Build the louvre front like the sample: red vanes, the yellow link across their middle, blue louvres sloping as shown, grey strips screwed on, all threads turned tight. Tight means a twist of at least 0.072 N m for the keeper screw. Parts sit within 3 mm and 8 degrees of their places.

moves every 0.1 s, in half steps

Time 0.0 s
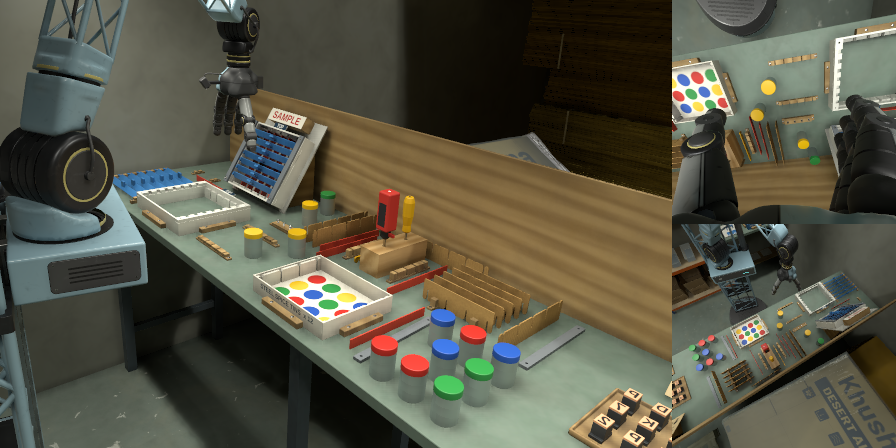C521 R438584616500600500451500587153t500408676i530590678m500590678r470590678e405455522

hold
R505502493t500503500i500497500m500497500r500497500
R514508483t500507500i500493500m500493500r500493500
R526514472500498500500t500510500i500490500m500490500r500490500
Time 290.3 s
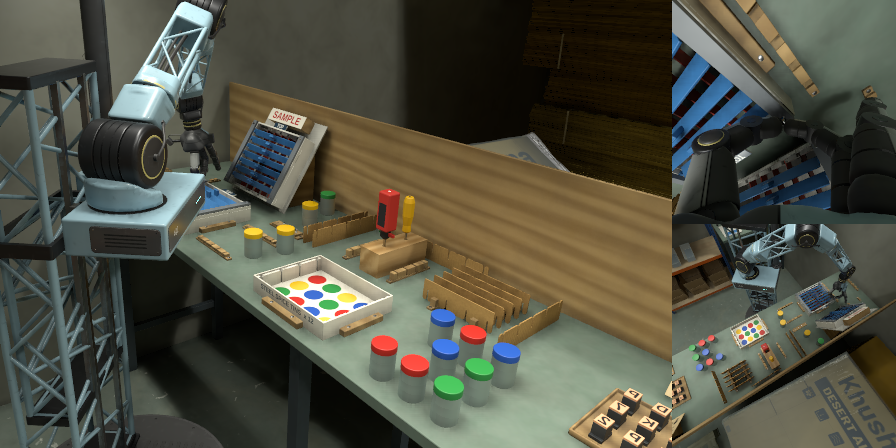C521 R386649725514599506503493600001t500485659i530607671m500510660r470600674e411508636

Rt500501499i500501499m500499499
Rt500500499i500501500m500501500
Rt500499499
Ri500502499m500502500
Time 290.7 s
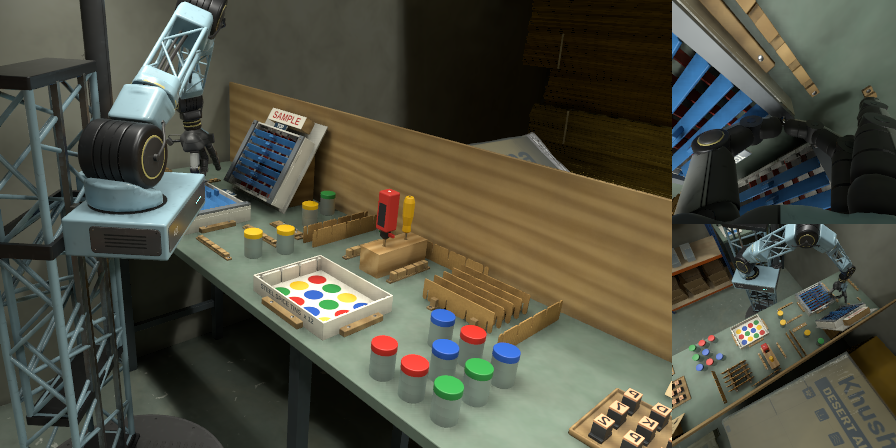C521 R386649725514599506503493600002t500485658i530606672m500510660r470600674e411508636

Rt500497500i500504497m500504500r500504498
Rt500495500i500511492m500507500r500514492
Rt500495500i500511492m500507500r500516490
Ri500512491r500515489
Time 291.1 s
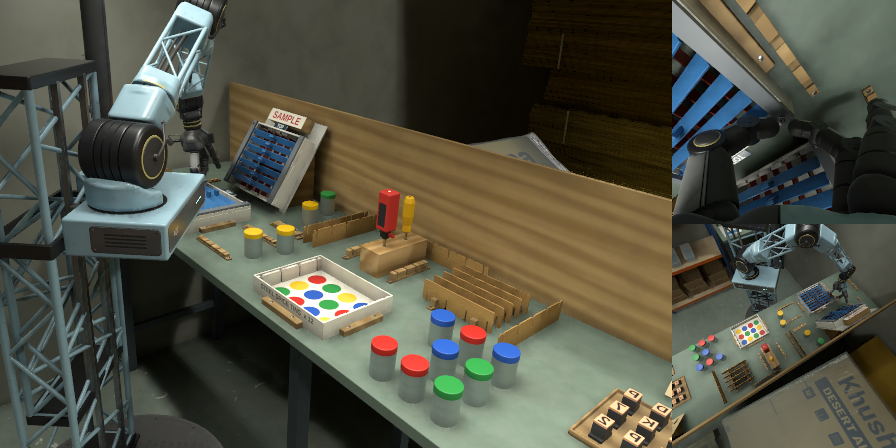C521 R386649725514599506503493600012t500481658i530615665m500516660r470612667e411508636

Ri500509493r500511491
Ri500506494r500508493
Rr500505496
Ri500504496r500503497
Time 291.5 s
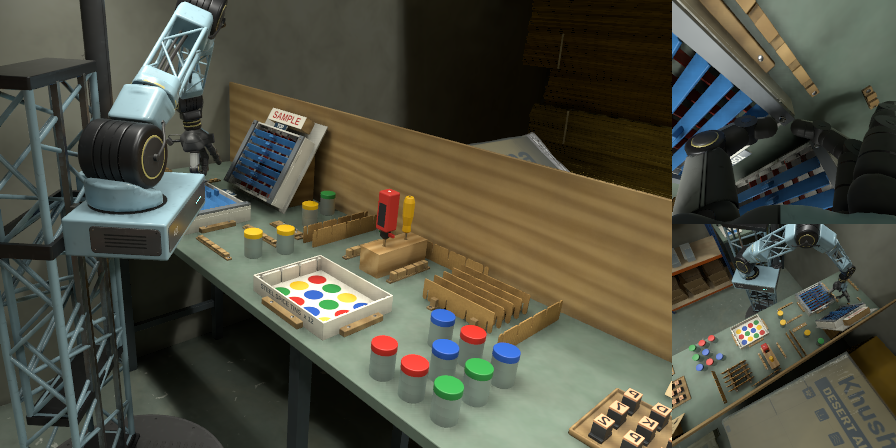C521 R386649725514599506503493600016t500480658i530620661m500519660r470623658e411508636

Ri500505496
hold
hold
hold
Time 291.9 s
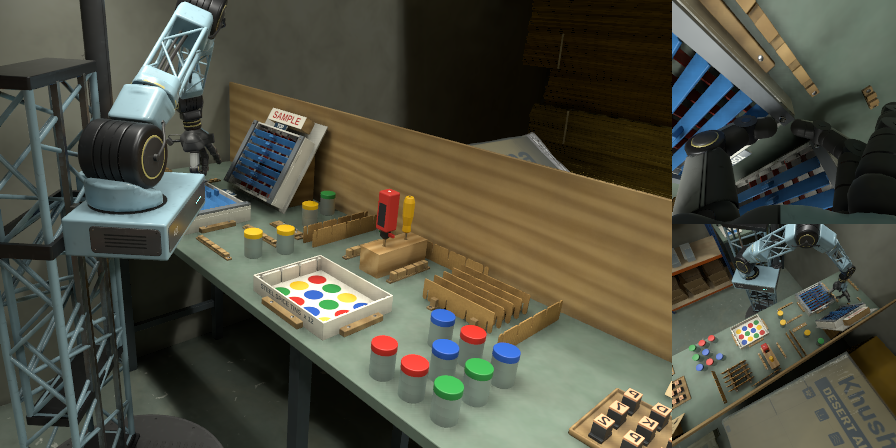C521 R386649725514599506503493600016t500479658i530624657m500519660r470624657e411508636

R500498498
hold
hold
hold
R500484500
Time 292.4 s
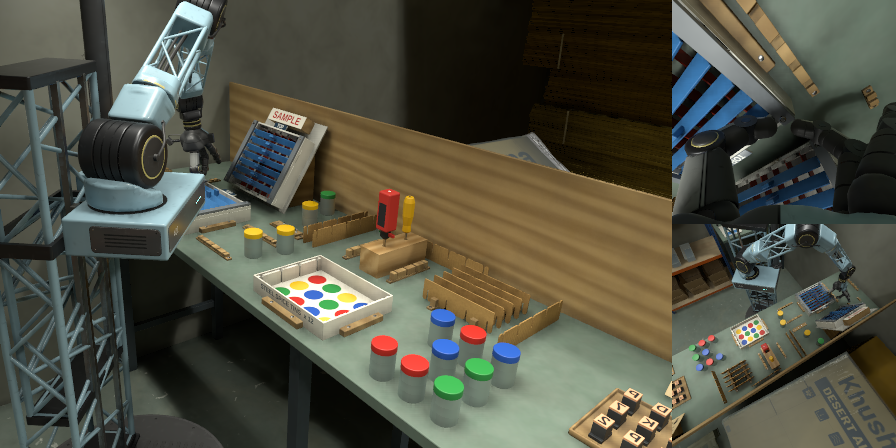C521 R386649725514599506503493600016t500479658i530625657m500519660r470624657e411508636

R500466500
R500440498
R502422496e511464471
R507404491
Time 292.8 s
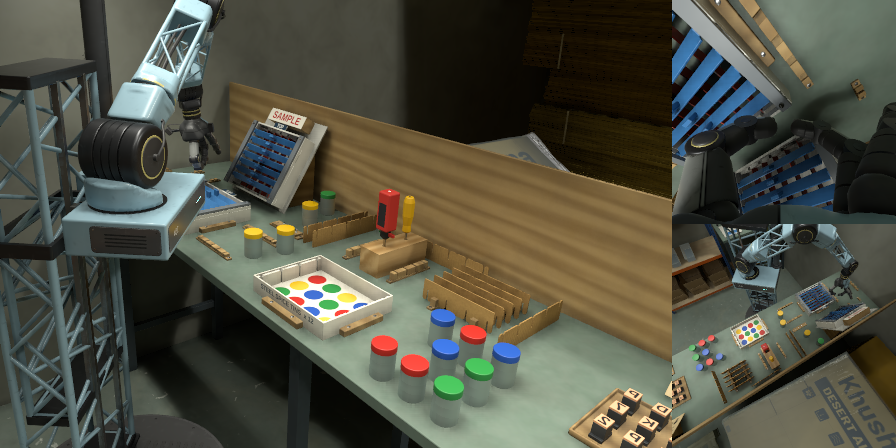C521 R386637725514599507503493600016t500479658i530625657m500519660r470624657e412502632

R516400476498502502500
R531422449
R551454423498502502500
R564482410500504502500
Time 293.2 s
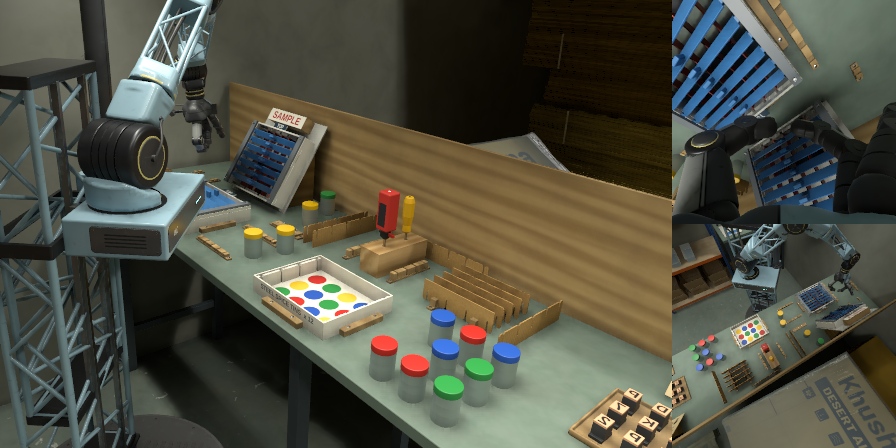C521 R393621715513599506504493600016t500479658i530625657m500519660r470624657e416489619

R568494407500504504500
R570500409498502504500
R574500413498502504500
R579500416
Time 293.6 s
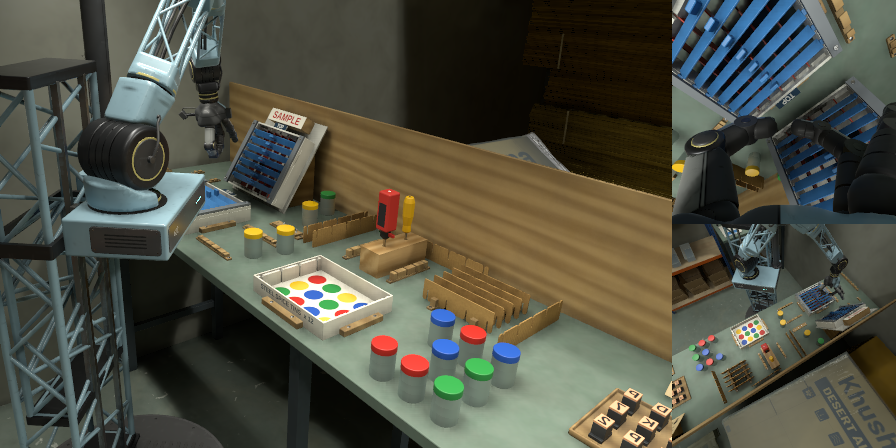C521 R408620696511599507506492600016t500479658i530625657m500519660r470624657e423478604

R583500420498504502500
R587500424498504504500
R590500428
R592500431498502504500
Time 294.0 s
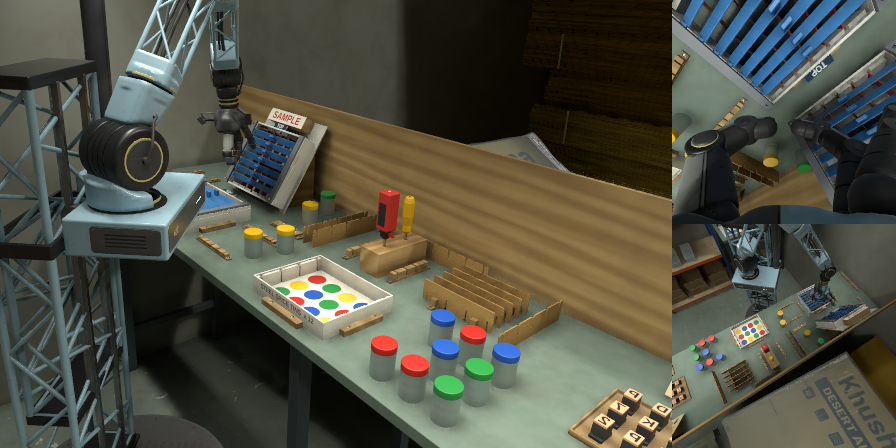C521 R426621679509599507508492599016t500479658i530625657m500519660r470624657e429472590

R594498435498504504500e541488446
R599500441e544492450
R601500443498502502500
R602504449498502502500
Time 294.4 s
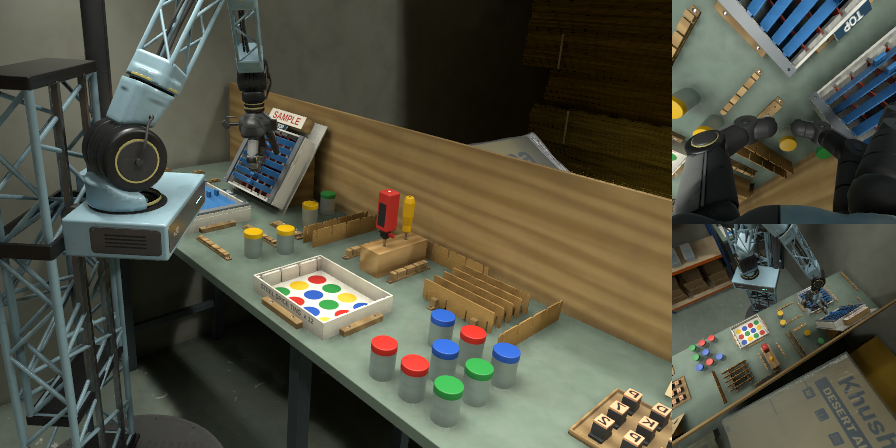C521 R444620668507600507510493599016t500479658i530625657m500519660r470624657e438470579

R600514453498504502500
R583544462500504502500
R560574472500502502500
R533598485
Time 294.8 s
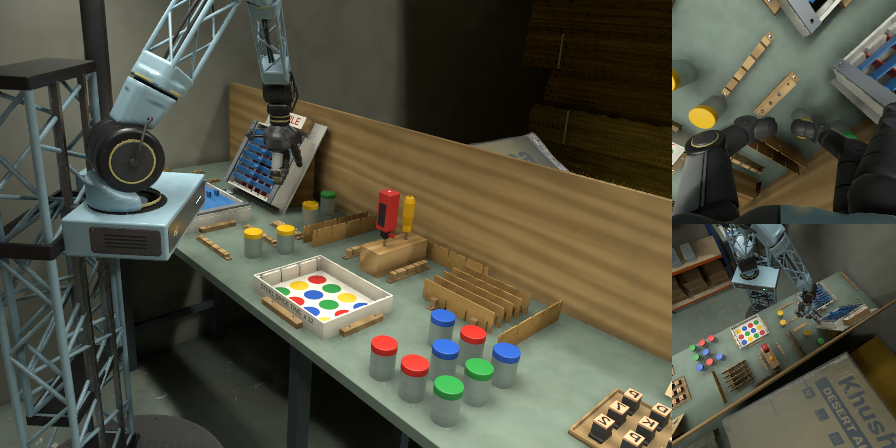C521 R464629658504600506512493599016t500479658i530625657m500519660r470624657e449474577

R512608497
R498600500
R496584502
R498560500
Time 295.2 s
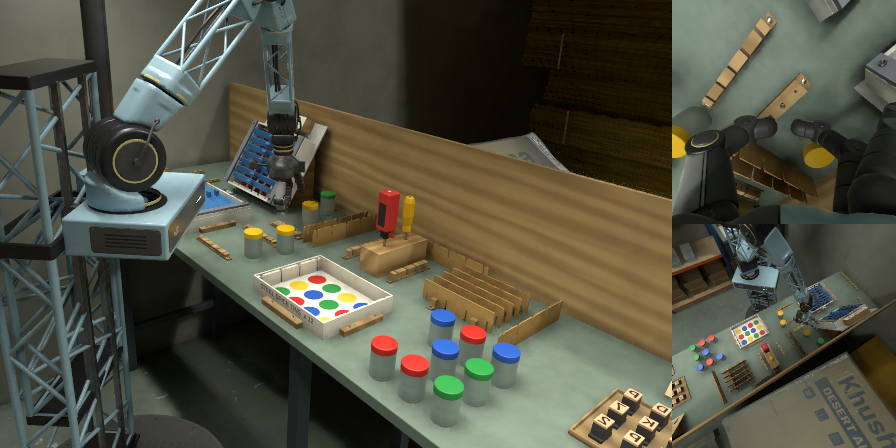C521 R466650658504600506512494599016t500479658i530625657m500519660r470624657e455484590

R500540500
R498518500
hold
hold
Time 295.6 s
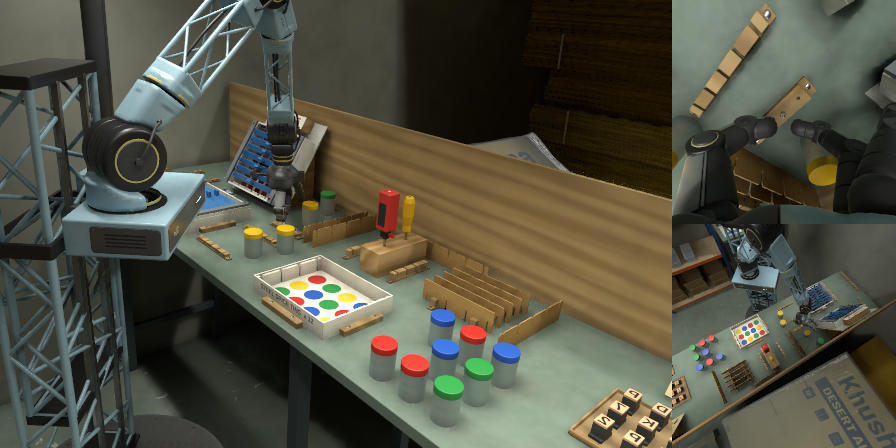C521 R465655658504600506512494599016t500479658i530625657m500519660r470624657e456487594

hold
hold
R500508500
R500518502
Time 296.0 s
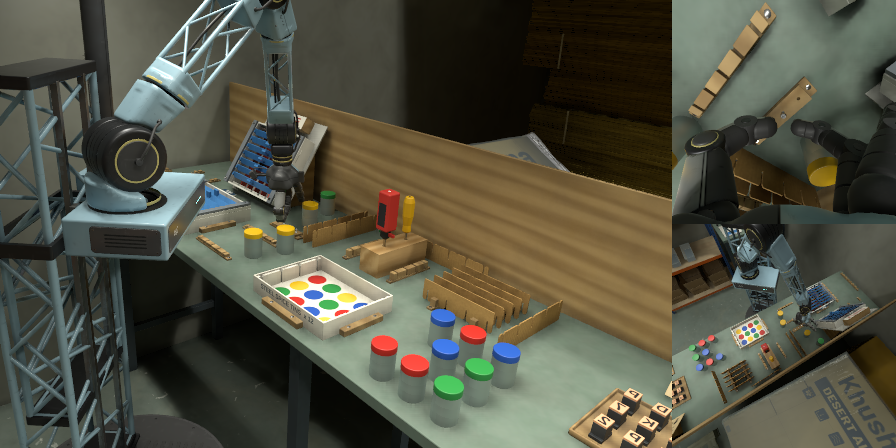C521 R465657658504600506512494599016t500479658i530625657m500519660r470624657e455487594

R502520502
R502516502502500500500
R500512498
R500510498
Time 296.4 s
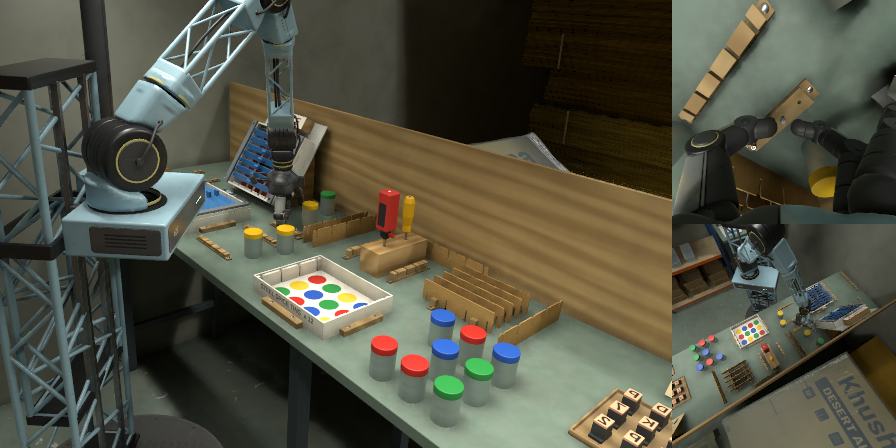C521 R466660658504600507512493599016t500479658i530625657m500519660r470624657e456489597

R500506500
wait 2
Rt500502500m500498500
Rt500505500m500495500
hold
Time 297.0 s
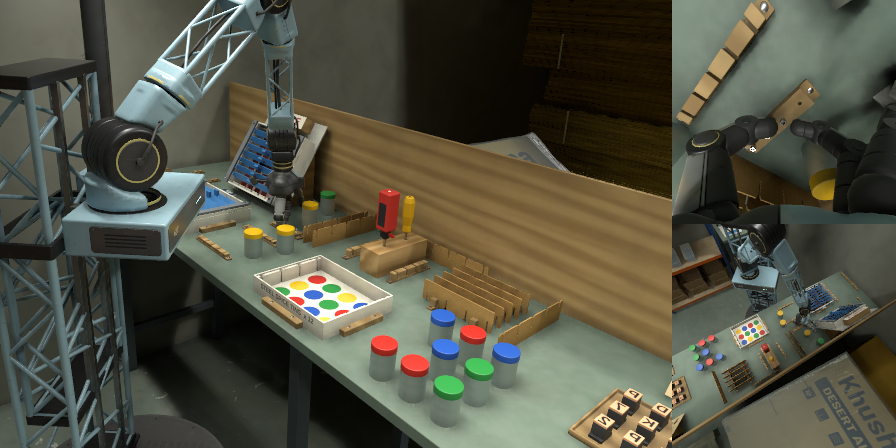C521 R466660658504600507512493599013t500481658i530625657m500517660r470624657e456490597

Rt500504500m500495500
Rt500504500m500495500
Rm500495500
Rt500504500m500495500
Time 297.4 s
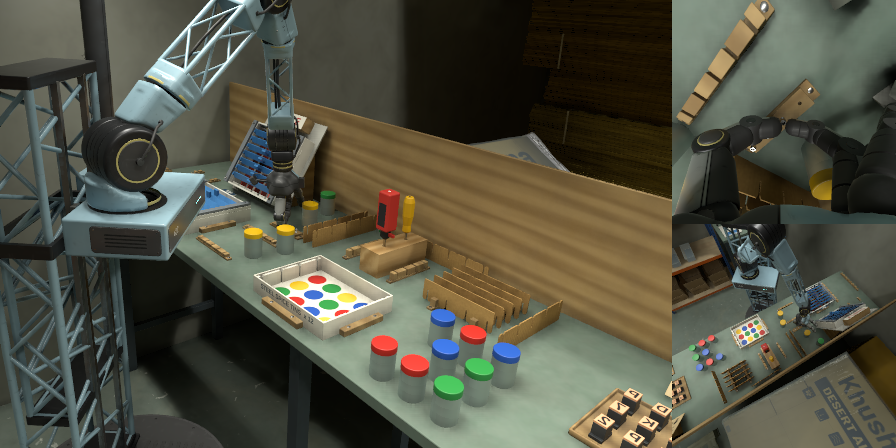C521 R466660658504600507512493599002t500485658i530625657m500511660r470624657e456490597

Rt500504500m500496500
Rt500501499i500499501m500497498r500499501
Rt500502498i500495504m500494496r500497503
Ri500492506r500494505
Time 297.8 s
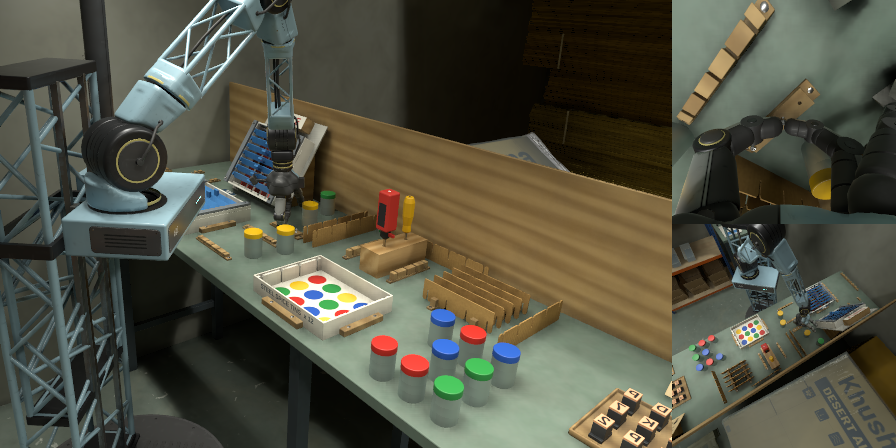C521 R466660658504600507512493599001t500486659i530624658m500510661r470623657e456490597

Rt500504497i500493506m500493496r500492506
Ri500492506m500494497r500492506
Ri500492506r500492506
Rt500504498i500492506r500493505
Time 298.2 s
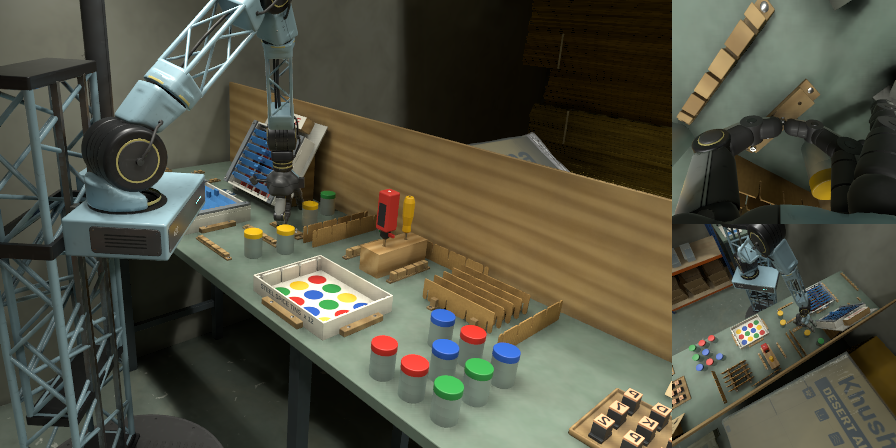C521 R466660658504600507512493599001t500486658i530613666m500510661r470614665e456490597

Ri500492505r500493505
R500492500r500493505
R500484500r500493504
R500478498i500496502r500492504
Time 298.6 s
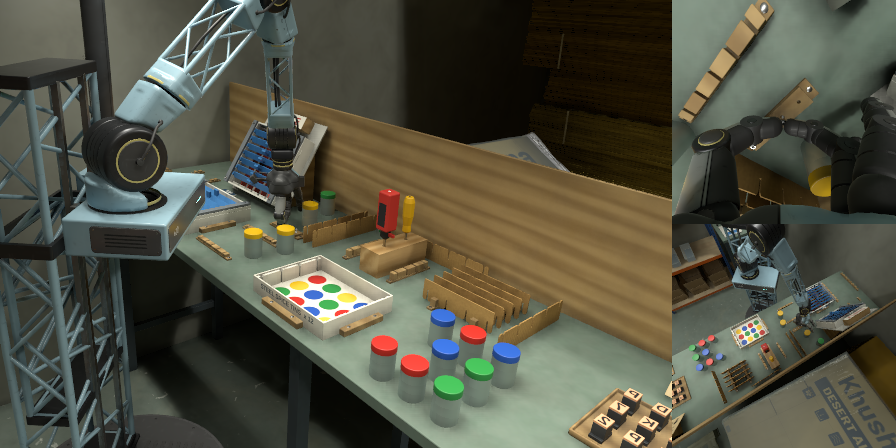C521 R466659658505600507512493599001t500486658i530605671m500510661r470606670e456489596

R500476498i500496502r500494503
R500474500
R500474500i500497502
R500484500
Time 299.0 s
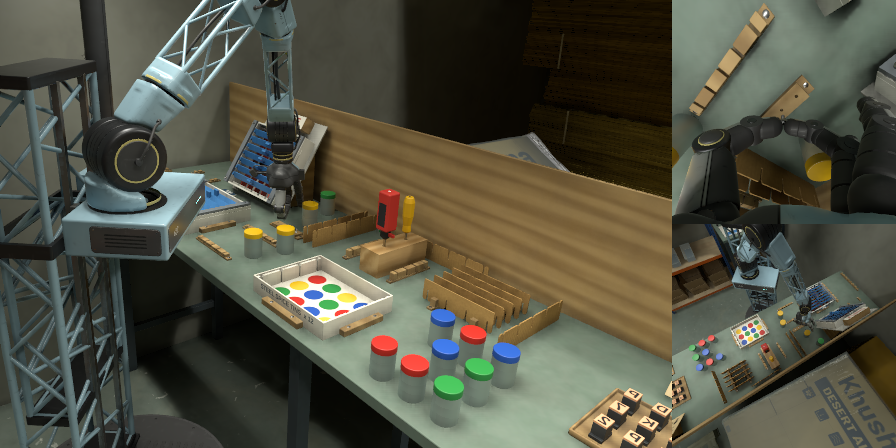C521 R466654658505600507512493599001t500486659i530602673m500510661r470600673e455486592

hold
R500500500
hold
hold
